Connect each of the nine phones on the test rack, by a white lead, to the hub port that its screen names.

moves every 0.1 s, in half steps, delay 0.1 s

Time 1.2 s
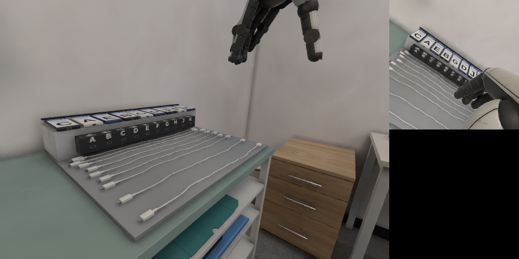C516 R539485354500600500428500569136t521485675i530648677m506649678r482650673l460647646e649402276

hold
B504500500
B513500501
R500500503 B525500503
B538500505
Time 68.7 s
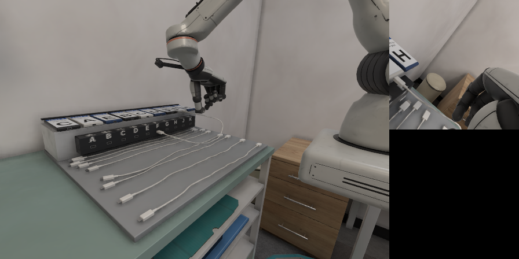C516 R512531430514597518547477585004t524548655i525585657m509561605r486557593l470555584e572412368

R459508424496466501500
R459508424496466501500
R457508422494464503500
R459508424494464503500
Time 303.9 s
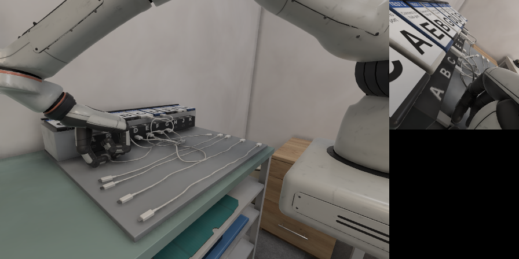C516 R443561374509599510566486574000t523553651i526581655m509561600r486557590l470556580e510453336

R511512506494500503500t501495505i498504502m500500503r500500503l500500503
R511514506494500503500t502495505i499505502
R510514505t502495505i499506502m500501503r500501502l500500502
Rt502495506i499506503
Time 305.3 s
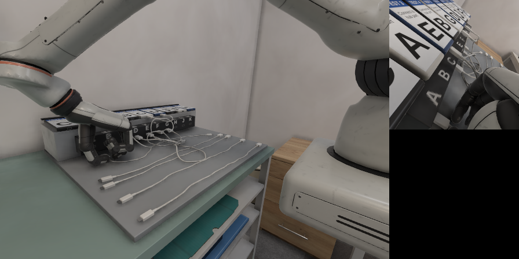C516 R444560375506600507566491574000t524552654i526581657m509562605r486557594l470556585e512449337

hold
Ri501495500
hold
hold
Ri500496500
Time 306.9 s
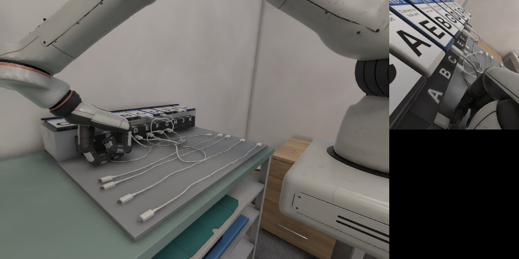C516 R444561374506600507566491574000t524554652i527573654m510561597r486557587l470557578e512450337

Rt501501501i500500501m499501500r500501499l500501500
Rm499501503r500501502l501499502
hold
Rm500500503r500500503l501499503
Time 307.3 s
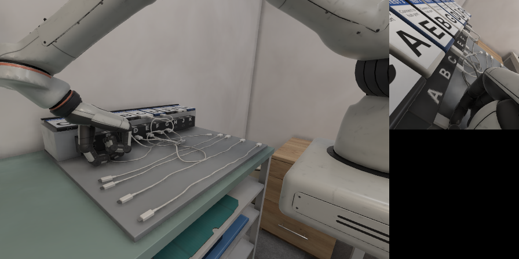C516 R444561374506600507566491574000t524554652i527573654m509562597r486558586l470557578e512450337

hold
hold
hold
hold
hold
hold
Rm500500502
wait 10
R507502504
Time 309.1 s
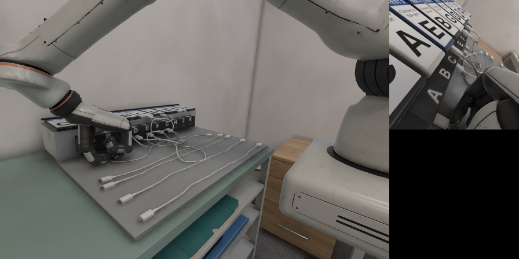C516 R444561374506600507566491574000t524554652i527573654m509562600r486558589l470557580e512450337

R508492503
R508484503
R508476500t500502500i500498500
R513472502t500503500m500500499
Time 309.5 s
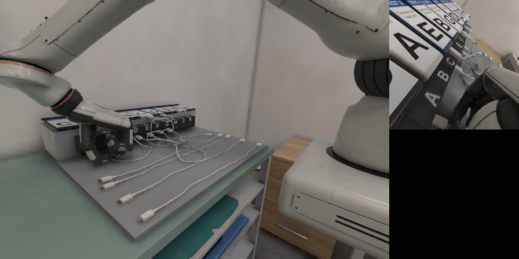C516 R445559375507600507566490574000t525554653i527574655m509562600r486558589l470557580e513448337

R517472503m500500498r500500499l500500499
R517476506t500503500i500497499m500500497r500500498l500500498
R514482506t500504499i500496498
R510490505t500504498i501495498r500500498
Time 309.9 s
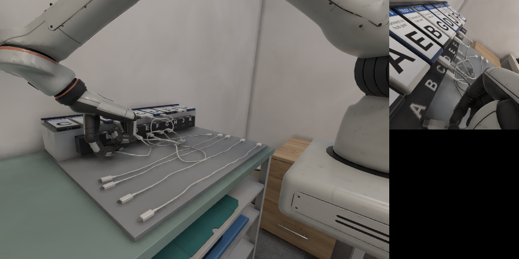C516 R448553376507600506566491574000t525555654i527573656m509562598r486558587l469557579e516443337

Rt500506498i501494497m500500499
Rl501501499
Rt500507497i501493496m500501499r499501499
Rt501508496m500501499
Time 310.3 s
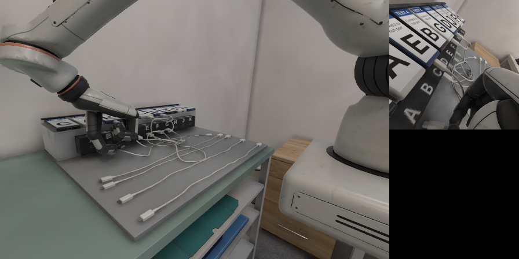C516 R448553376507600507566490574000t525556654i527573657m509562597r486558586l470557578e516442337

Ri502492495m500500498r499501499l500500499
R501498499500498500500t501509496i502491495r500500499
R504498496500492500500t501510495m500500499
R506498492500484500500t500509496r500500499l501500499
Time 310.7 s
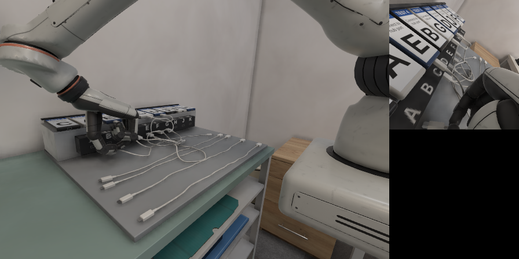C516 R448553376508599507565490575000t525556654i527573657m509562595r486559585l469557577e516442337

R506498489500474500500t500506497i501494496l501500500
R506500486500466500500t500504498i500496497m500500502r500500501l501500501
R509500483499462501500m500500503r500500503l501499502
R509498483499462501500m500500504l501499503
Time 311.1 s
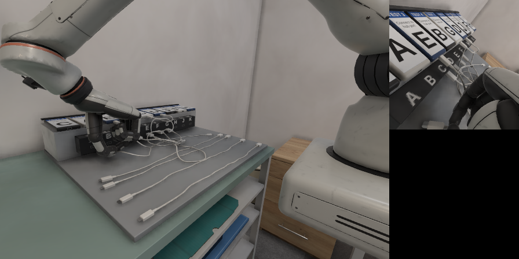C516 R449553373506599508548490587000t525556655i527573657m509562596r486559585l470557577e521435334

R509498483501462501500t500505498i501494497
R508498485501462501500
R508498485499462501500t500506497
R508498485499462501500i502493496m500500499l500500499
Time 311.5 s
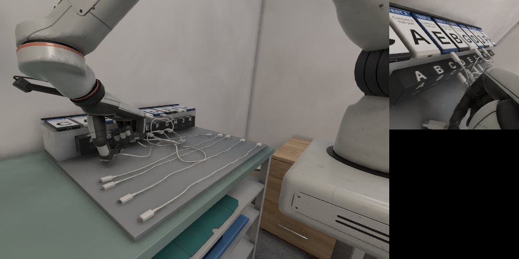C516 R450553370503600509520490598000t525556655i527573657m509562599r486559587l470556579e528427331

R505500485499464501500t501507497i502492496r500500499
R499500487500464500500
R493500490500462500500t500504498i500496497
R492500491499462501500i500496497m499500501r500500501l501500501
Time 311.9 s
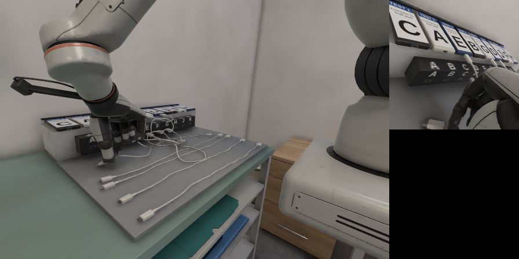C516 R450554367501600509491491599000t525556655i528572657m509562598r486558587l469556579e533422331

R490500493499464501500
R489498491499462501500t500504498m500500502r500500502
R489498491499462501500l500500501
R489500491500462503500
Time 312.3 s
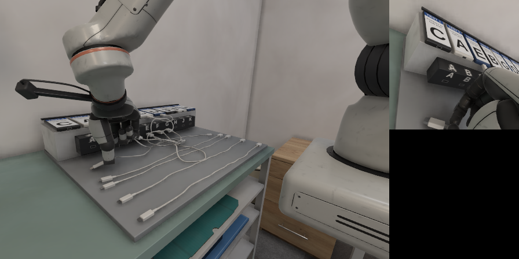C516 R447554365499600508463492593000t525556655i527573657m509562599r486558588l470556580e537419332

R489500491499462501500
R489500491499462501500
R489498494499462501500
R489500494499464501500
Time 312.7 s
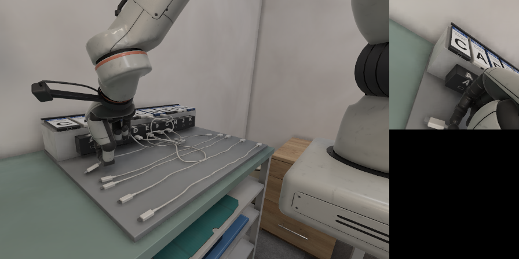C516 R444555363497600508438492578000t525556655i527573657m509562600r486558589l469556580e540417334

R488498493497464503500
R492500494497470503500
R494498497499480501500
R497498500500490503500
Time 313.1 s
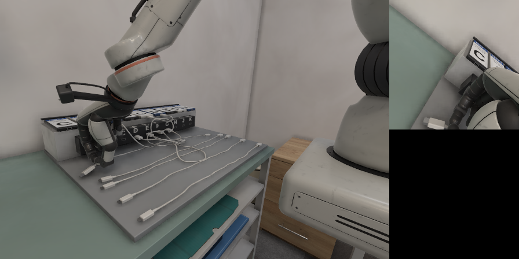C516 R441555361495600506421492560000t525556655i527573657m509562600r486558589l469556580e542416336

R500498500500496503500
hold
hold
R504496502500508500500
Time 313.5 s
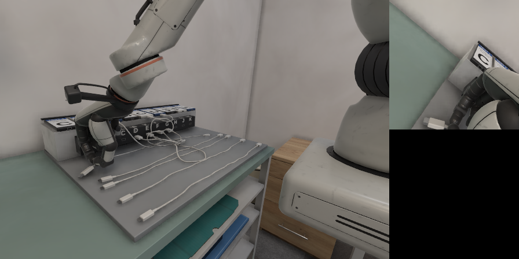C516 R441555361494600505419492558000t525556655i527573657m509562600r486558589l469556580e542416337

R510496502500516500500
R514496500500524500500
R516500502500528500500
R513512502501522499500
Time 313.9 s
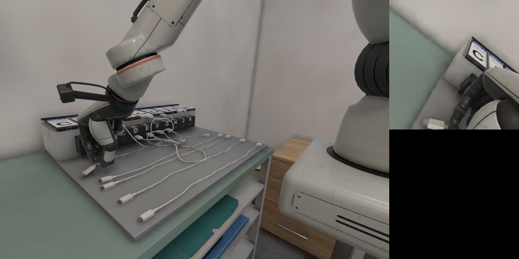C516 R442555361494600506428492569000t525556655i527573657m509562600r486558589l469556580e542416335

R507524502501512499500
R504522502
R503514500
Rt500501499i500500498m499500502r500499501l501500501
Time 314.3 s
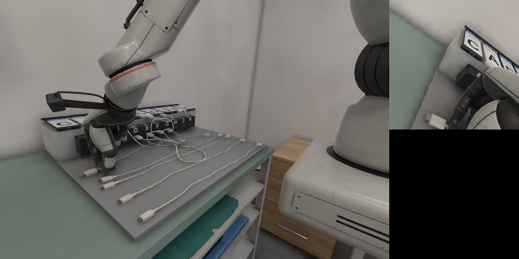C516 R443559361495600507433492574000t525556654i527573657m509562600r486558589l469556580e538418334

Rt500494500i499509499m499500503r500500503l501500502
Rt500489502i498514500m500499505r500499504l501499504
R501500501t500489502i498513501m500500503l500500503
Rt500493501m500500503r500499502l500499502
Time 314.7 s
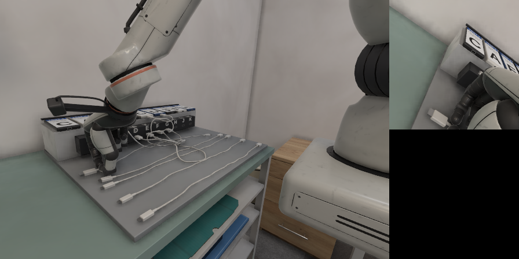C516 R444560361495600507433492574001t525550655i526584656m509561604r486558592l470556583e538418334

Rt500494501r500500501l500500501
hold
Rt500496500
hold
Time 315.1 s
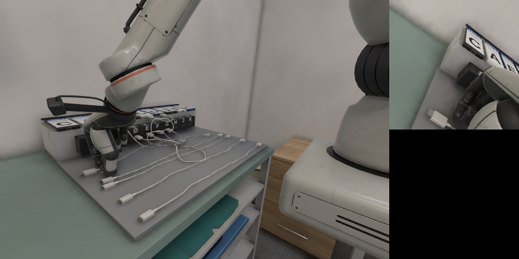C516 R444560362495600507433492574008t525545655i525588657m509562606r486557593l470556585e538418334

Rt500497500
hold
Rt499498501
hold
